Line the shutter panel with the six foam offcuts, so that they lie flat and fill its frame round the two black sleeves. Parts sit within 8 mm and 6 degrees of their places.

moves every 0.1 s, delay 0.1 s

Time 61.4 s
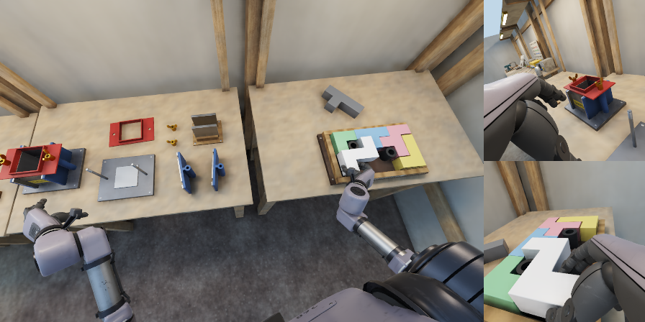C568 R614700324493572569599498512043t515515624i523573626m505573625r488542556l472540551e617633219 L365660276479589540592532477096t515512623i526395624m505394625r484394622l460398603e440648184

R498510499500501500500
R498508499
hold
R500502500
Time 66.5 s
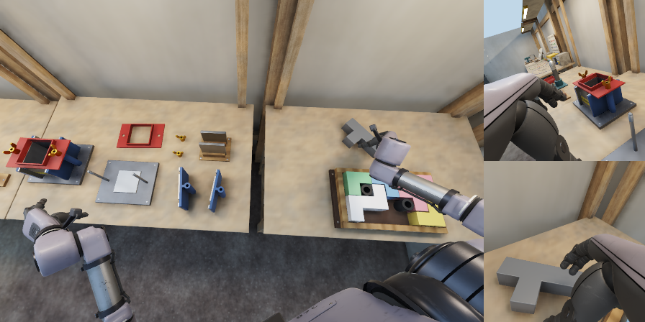C568 R631687349488595528590499543072t515503624i524590625m505590626r489540566l473538560e638607253 L363662276479589540592532478096t515512623i526395624m505394625r484394622l460398603e438650184

R520503527486490493500
R518507526487490492500
R515509523488491492500
R512514518490492493500
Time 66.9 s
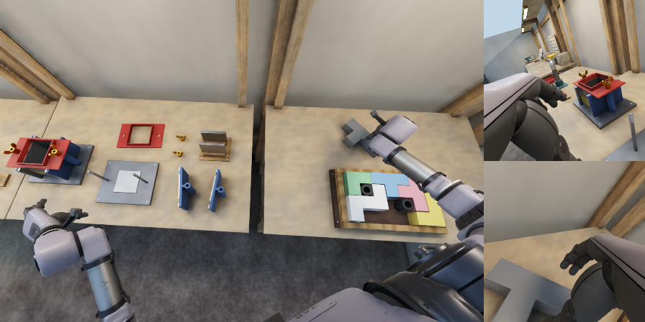C568 R639690358495600508583500555072t515503624i524590625m505590626r489540566l473538560e629618261 L363662276479589540592532478096t515512623i526395624m505394625r484394622l460398603e438650184

R509516513492494494500
R505517507
R501516503498498498500
R500510501
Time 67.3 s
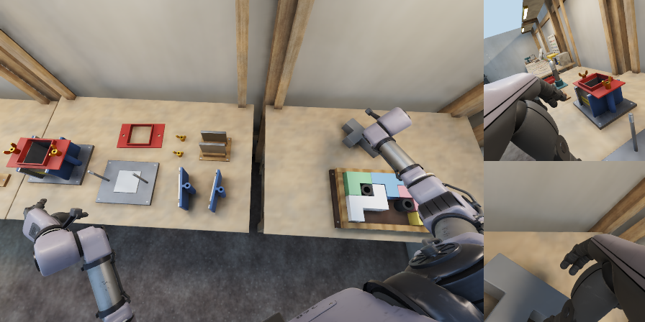C568 R642696362499600500580501560072t515503624i524590625m505591626r489540566l473538560e619626267 L363662276479589540592532478096t515512623i526395624m505394625r484394622l460398603e438650184

R500504500500500499500
hold
hold
hold
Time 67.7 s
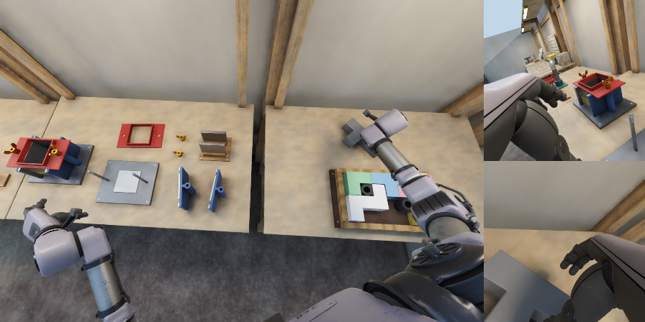C568 R642697362500600500580500560072t515503624i524590625m505591626r489540566l473538560e618627267 L363662276479589540592532478096t515512623i526395624m505394625r484394622l460398603e438650184

hold
R499500499
hold
hold
R500500500
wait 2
R500513500t500503500i500495500m500497500
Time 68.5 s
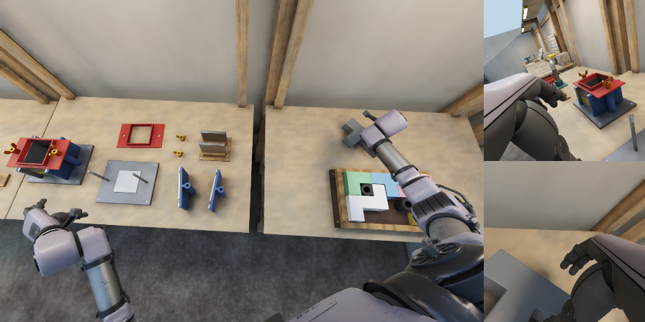C568 R642697362500600500580500560072t515503624i524590625m505591626r489540566l473538560e618627267 L363662276479589540592532478096t515512623i526395624m505394625r484394622l460398603e438650184

R501526500t500505500i499494500m500495500
R500528500i499494500
R500519500t500504500i499494500m500495500
R500509500t500504500i499495500m500495500
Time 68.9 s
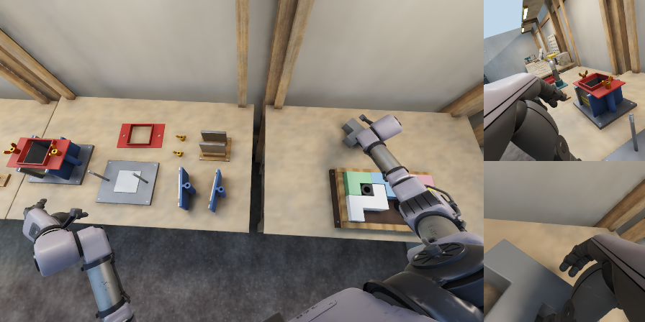C568 R642706362500600500580500560062t515507624i524584625m505586626r489540566l473538560e611632269 L363662276479589540592532478096t515512623i526395624m505394625r484394622l460398603e438650184

R500503500t500504500i499495500m500495500
Rt500504500i500495500m500495500
Rt500504500i500495500m500494500
Rt500504500i500495500m500494500
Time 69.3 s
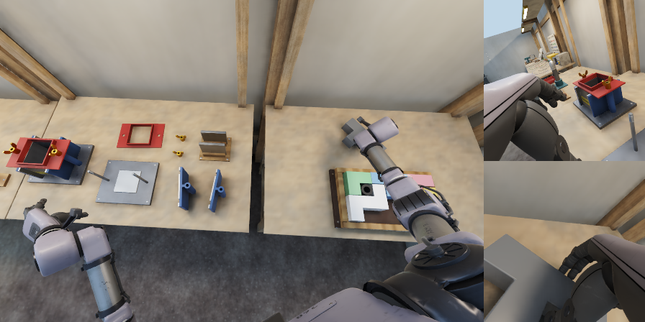C568 R642708362500600500580500560051t515512624i523577625m505579626r489540566l473538560e610632270 L363662276479589540592532478096t515512623i526395624m505394625r484394622l460398603e438650184

Rt500504500i500495500m500494500
Rt500499500i500501500m500494500
Ri500501500m500497500
R500499500t500506500i500498500m500498499
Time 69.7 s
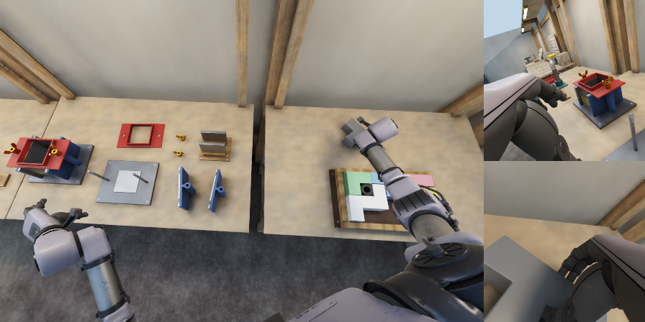C568 R642707362500600500580500560046t515512625i523575625m505573626r489540566l473538560e610632270 L363662276479589540592532478096t515512623i526395624m505394625r484394622l460398603e438650184

R500495500t501512499i500495500m500498499r500501498l500500498
R501489500t501515498i499494499m500496498r500500497
R501483500t501512498m500494498r500500497l500500497
R500478501t500512499i499492499m500492498r500500497
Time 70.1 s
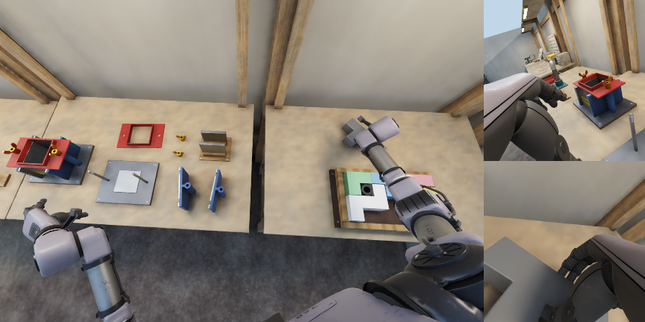C568 R642705362500600500580500560043t515515624i523574625m505574625r489540564l473538558e614630268 L363662276479589540592532478096t515512623i526395624m505394625r484394622l460398603e438650184

R499473500r500500497l500500498
R500468500r500500497l500500498
R501468500
R501472500t501514498i500494499m500494499r500501497l500500498
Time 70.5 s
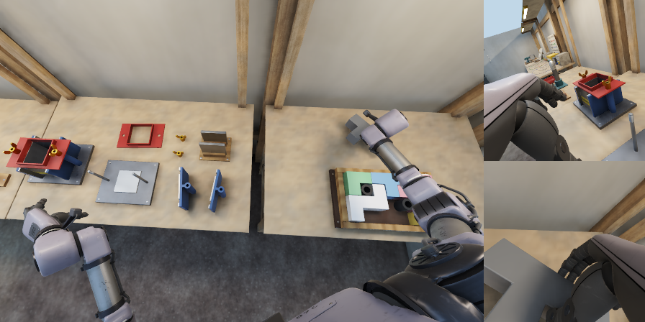C568 R642693362500600500580500560043t514514625i523572626m505572625r489540560l473538555e623623266 L363662276479589540592532477096t515512623i526395624m505394625r484394622l460398603e438650184

R500478500
R500483500r500501498l500501498
R500490500
Rt502513498r500501499l500501498
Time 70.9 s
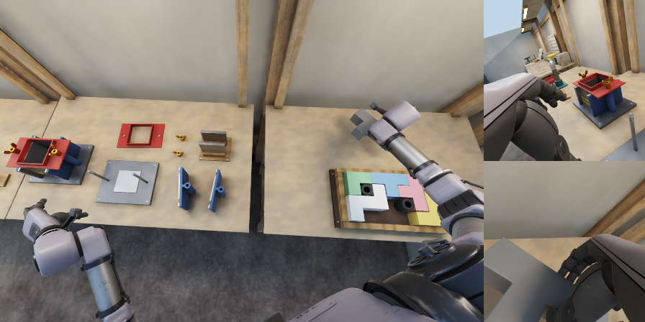C568 R642685362500600500580500560043t514515625i523573626m505573626r488541557l473538553e628617266 L363662276479589540592532477096t515512623i526395624m505394625r484394622l460398603e438650184

R499500500
hold
Rr500501499l500501499 B499500500
B491500500
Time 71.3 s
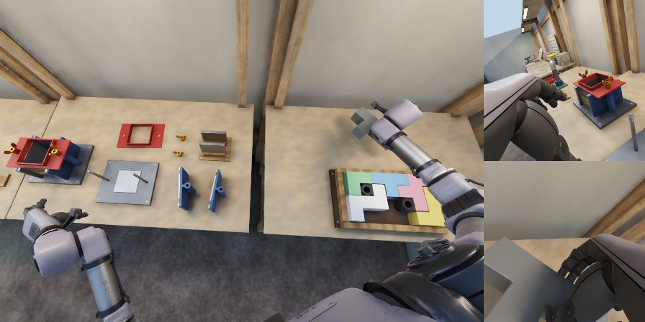C568 R642684362500600500580500560043t515515624i523573626m505573626r488542556l473539551e628617266 L363662276479589540592532478096t515512623i526395624m505394625r484394622l460398603e438650184

B477500500
B461499500
R502501497 B448498500
B442497500
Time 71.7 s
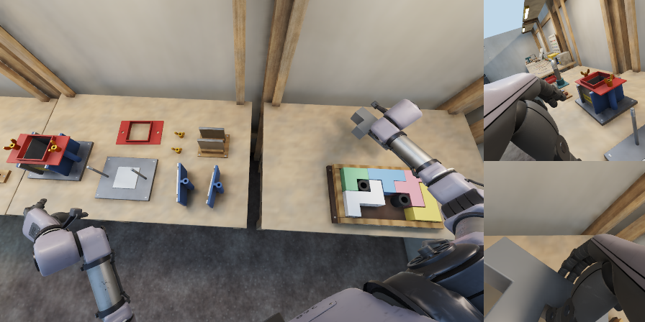C568 R648682359500600500579500562043t515515624i523573626m505573626r488543556l472540551e638615260 L371660267478589540593532480096t515512623i526395624m505394625r484394622l460398603e450648174

B445498499
B452499499
B466499500
B482499500
